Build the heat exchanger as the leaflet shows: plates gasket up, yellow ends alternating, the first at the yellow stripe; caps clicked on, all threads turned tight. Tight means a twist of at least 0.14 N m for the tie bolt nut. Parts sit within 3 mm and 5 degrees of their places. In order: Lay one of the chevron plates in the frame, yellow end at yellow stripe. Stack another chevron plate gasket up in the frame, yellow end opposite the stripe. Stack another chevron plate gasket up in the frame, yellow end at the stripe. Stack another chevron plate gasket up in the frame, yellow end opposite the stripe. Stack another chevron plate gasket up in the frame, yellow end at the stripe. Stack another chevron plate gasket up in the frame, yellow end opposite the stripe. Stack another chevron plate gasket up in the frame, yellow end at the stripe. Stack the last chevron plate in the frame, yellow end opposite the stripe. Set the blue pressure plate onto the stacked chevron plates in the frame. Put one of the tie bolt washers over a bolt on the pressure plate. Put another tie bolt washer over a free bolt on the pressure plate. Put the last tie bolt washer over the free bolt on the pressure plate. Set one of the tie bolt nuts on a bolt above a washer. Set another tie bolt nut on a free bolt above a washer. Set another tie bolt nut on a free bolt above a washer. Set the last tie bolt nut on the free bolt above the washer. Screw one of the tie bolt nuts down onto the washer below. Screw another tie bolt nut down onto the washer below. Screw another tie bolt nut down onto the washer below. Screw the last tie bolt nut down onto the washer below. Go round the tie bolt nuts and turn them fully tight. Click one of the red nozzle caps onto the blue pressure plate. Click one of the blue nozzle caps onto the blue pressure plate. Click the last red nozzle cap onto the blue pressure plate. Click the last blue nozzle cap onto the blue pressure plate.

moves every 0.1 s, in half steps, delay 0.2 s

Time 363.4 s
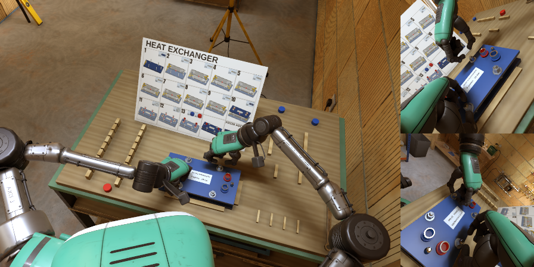C554 R524704369500600501401500513010t518529606i518565608m506544574r490540566l479539560e591664298 L493712351499600500440499420011t518471607i518435608m506456570r490459562l479460556e393652341

R488500487494532501500i501495500 Lr500500502
R482500480488558499500i501495500 Lr500500502l500500502
R474500470484580501500i500495500e523472468 Lm500500501r500500502
R469502465483590503500t500501500i500495500e522462466
R469506465481594502500t500502500i500495500e511458476 Lr500501501
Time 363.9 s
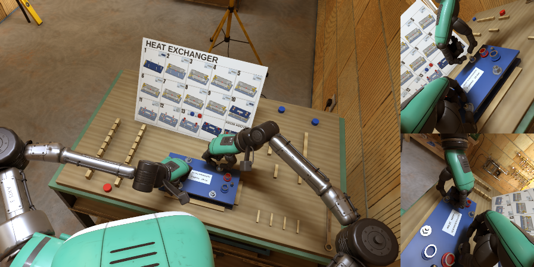C554 R521704366499600494410502543002t518534606i519559608m506544574r490540566l479539560e594662295 L493712351499600500440499420010t518471607i518435608m506457574r490459564l478460558e393652341

R468508467481594502500t500503500i501495500e501456488 Lr500501501l501501501
R469516465479594502500t500503500
R472520469483582503500t500503500
R478524477487564501500t500504500
R488522487491540502500t500504500
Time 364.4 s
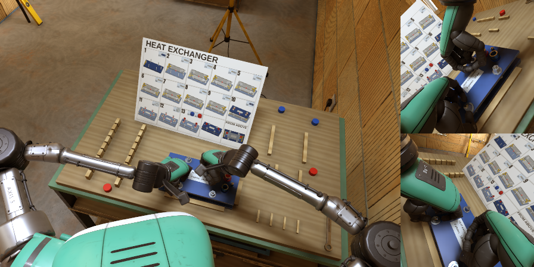C554 R512707356485597483476513596000t518538607i519552608m506544574r490540566l479539560e595651291 L493712351499600500440499420010t518471607i518435608m506457574r490460566l479461560e393652341

R495520493496520501500t500505500
Rt500502498i500496498r500500499
R500504498m500500497r500501498l500501498
R500500500t500501498r500500497l501500497
Rm500500497r500500497l501500497
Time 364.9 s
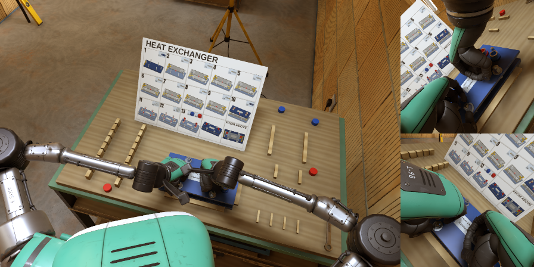C554 R510712354481596482495517598000t517540606i519551608m506544573r490540565l479539559e594651293 L493712351499600500440499420010t518471607i518435608m506457574r490460566l479461560e393652341

Rm500500497r500500497l500500498
R500504500r500501498l500501498
R500510500
R500512500i501498499r500501499
R500516498
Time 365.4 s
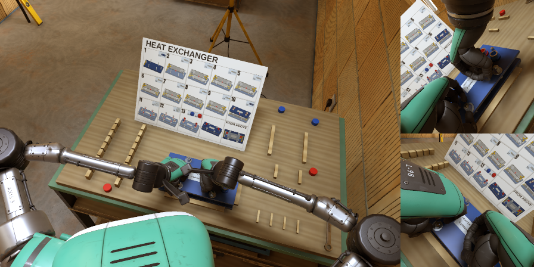C554 R510712354481597483494517598000t517539606i519550608m507544569r490541561l479540555e594652293 L493712351499600500440499420010t518471607i518435608m506457574r490460566l479461560e393652341

R498522498i500500499 L500500500500498500500
R497526497t501502499
R497530495t501503498i500500499 L500500502500500500500
R499532496t502512494i502493495
R499532496t503519489i503487491m500500498r500500499l500500499
